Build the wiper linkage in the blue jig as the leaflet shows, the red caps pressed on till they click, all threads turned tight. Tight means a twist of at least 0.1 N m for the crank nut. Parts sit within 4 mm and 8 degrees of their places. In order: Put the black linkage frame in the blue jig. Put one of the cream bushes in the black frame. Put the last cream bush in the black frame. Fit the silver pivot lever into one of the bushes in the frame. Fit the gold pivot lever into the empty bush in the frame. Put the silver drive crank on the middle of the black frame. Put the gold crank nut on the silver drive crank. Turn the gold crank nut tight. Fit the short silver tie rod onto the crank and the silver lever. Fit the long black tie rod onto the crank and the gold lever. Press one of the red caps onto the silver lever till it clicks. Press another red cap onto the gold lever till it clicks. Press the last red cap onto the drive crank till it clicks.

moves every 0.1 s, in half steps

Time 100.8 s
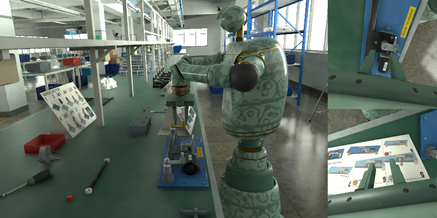C514 R529582612501600500487500401032e534535685 L514581507499600502600501491033e561526451

hold
R517506548498536496500
R532512596497570492500
R540516619495586489500
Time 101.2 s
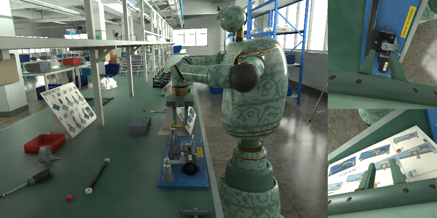C514 R532584625504600497456499410032e542535695 L514581507499600502600501491033e561526451

R540516619495588489500
R538516615493586489500
R539514613491586491500
R536514614491586493500
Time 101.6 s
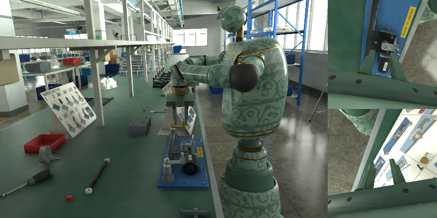C514 R540587650506599487411500454032e572532716 L514581507499600502600501491033e561526450

R534516616490586495500
R532516614490586497500
R528514614490586499500
R518514614490586503500
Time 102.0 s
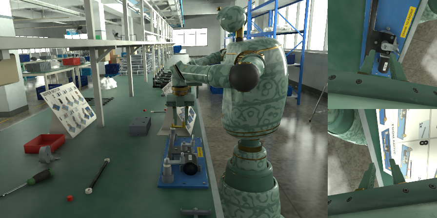C514 R547591675497597478401500517032e607522722 L514581507499600502600501491033e561526450

R508518613490586503500
R492520612489586505500
R476520612491586507500e544492486
R460522611493586507500
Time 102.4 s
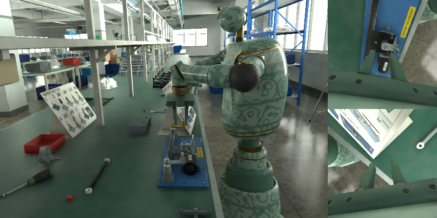C514 R544595699478595479431500572032e623516718 L514581507499600502600501491033e561526451

R447524607493586507500
R433526606495586510500
R425528605497586512500
R423528605499586512500
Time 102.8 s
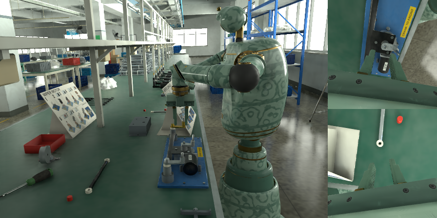C514 R530602721463593495487500599032e618519720 L514581507499600502600501491033e561526450

R425528607501586512500
R425528607501586512500
R427528607503586510500
R429528605505586509500
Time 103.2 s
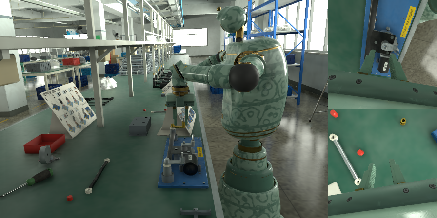C514 R515608745461589521548500588032e604525722 L514581507499600502600501491033e561526451

R429530605507588509500e396548495
R429530605509588509500
R433524600511582507500
R460516558508552503500
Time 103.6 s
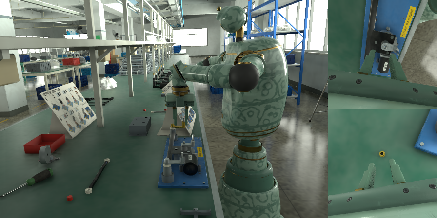C514 R502614766476586546589500546032e581536719 L514581507499600502600501491033e561526451

R482504516
hold
hold
hold
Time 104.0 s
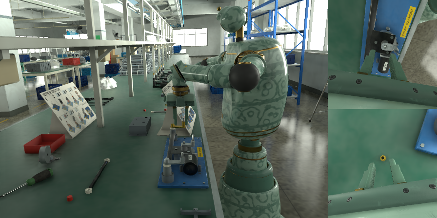C514 R501614767478585548590500543032e576538717 L514581507499600502600501491033e561526451

R496500498500500500500
R495512506500504500500
R490534523500512502500
R487546529500514502500
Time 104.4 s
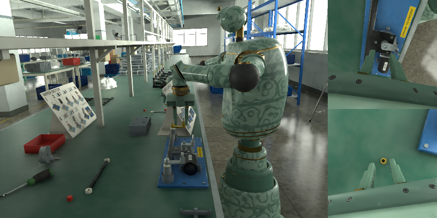C514 R500619770480585549593500538032e572540715 L514581507499600502600501491033e561526451

R490540523
R495522514
R499508506
hold
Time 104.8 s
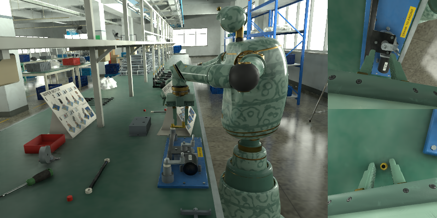C514 R499623772480585549593500536032e566545711 L514581507499600502600501491033e561526451

hold
R500498500502500500468
hold
R502498500500500500500
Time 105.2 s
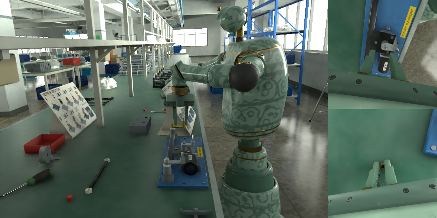C514 R498623772480584550593500536012e566545711 L514581507499600502600501491033e561526451

hold
R500500500
hold
hold
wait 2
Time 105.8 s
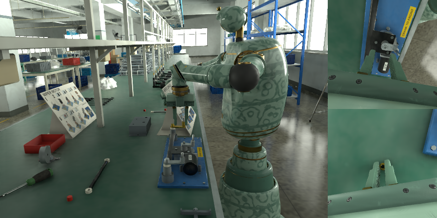C514 R499623772481585550593500536012e566545711 L514581507499600502600501491033e561526451

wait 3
R498498498
hold
R500500500
hold
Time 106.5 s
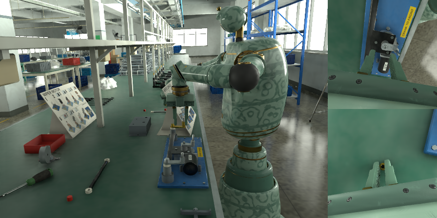C514 R498623772480585550593500536012e565545711 L514581507499600502600501491033e561526451

R507482491500494500500
R517454472500484500500
R533438449500468500500
R556442427500452500500
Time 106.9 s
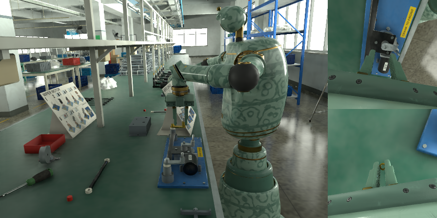C514 R503614765473584546586500551012e578538717 L514581507499600502600501491033e561526451

R569448413500442500500
R576452405500436500500
R579454402500434500500
R579454400500434500500
